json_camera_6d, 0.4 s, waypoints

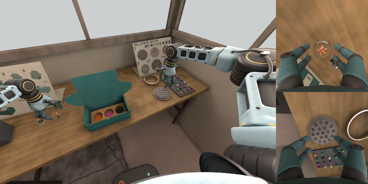R 194 -69 648, 0 69 72, -26 -70 66, 61, tips 19 -39 131, 19 39 131, -19 39 131, -19 -39 131. L -525 126 572, 0 69 73, -14 72 -68, 61, tips 18 39 131, 19 -39 131, -19 -39 131, -19 39 131. Base. Camera 1352, 0 -69 -73
{"right": {"position": [0.194, -0.069, 0.648], "rotation": [-0.965, 0.190, -0.181, -0.262, -0.699, 0.665], "gripper": 0.061, "thumb": [0.019, -0.039, 0.131], "index": [0.019, 0.039, 0.131], "middle": [-0.019, 0.039, 0.131], "ring": [-0.019, -0.039, 0.131]}, "left": {"position": [-0.525, 0.126, 0.572], "rotation": [0.990, 0.103, -0.096, -0.141, 0.720, -0.680], "gripper": 0.061, "thumb": [0.018, 0.039, 0.131], "index": [0.019, -0.039, 0.131], "middle": [-0.019, -0.039, 0.131], "ring": [-0.019, 0.039, 0.131]}, "base": [0.000, 0.000, 0.000]}

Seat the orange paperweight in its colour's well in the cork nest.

{"right": {"position": [0.194, -0.069, 0.648], "rotation": [-0.965, 0.190, -0.181, -0.262, -0.700, 0.665], "gripper": 0.062, "thumb": [0.019, -0.039, 0.131], "index": [0.019, 0.039, 0.131], "middle": [-0.019, 0.039, 0.131], "ring": [-0.019, -0.039, 0.131]}, "left": {"position": [-0.524, 0.135, 0.580], "rotation": [0.990, 0.104, -0.096, -0.141, 0.721, -0.678], "gripper": 0.062, "thumb": [0.018, 0.039, 0.131], "index": [0.019, -0.039, 0.131], "middle": [-0.019, -0.039, 0.131], "ring": [-0.019, 0.039, 0.131]}, "base": [0.000, 0.000, 0.000]}
